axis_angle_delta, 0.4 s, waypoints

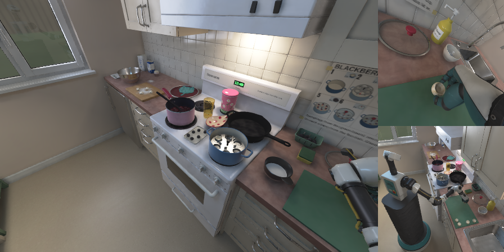R 389 -671 973, 0 0 -100, -1 -100 0, 19, tips 15 23 124, 15 70 125, 7 44 67, -10 41 59, -21 40 54. Base. Head 2 38. Camera 78 -4 1564, 79 3 -62, 3 -100 0

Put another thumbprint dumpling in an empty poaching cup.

position: 1.1 2.5 9.1; rotation: -0.02 0.08 1.00 4.8; gripper: 0.4; thumb: 0.1 0.4 0.0; index: 0.1 -0.4 0.0; middle: 0.0 0.0 0.0; ring: 0.0 0.0 0.0; little: 0.0 0.0 0.1
base: 0.0 0.0 0.0
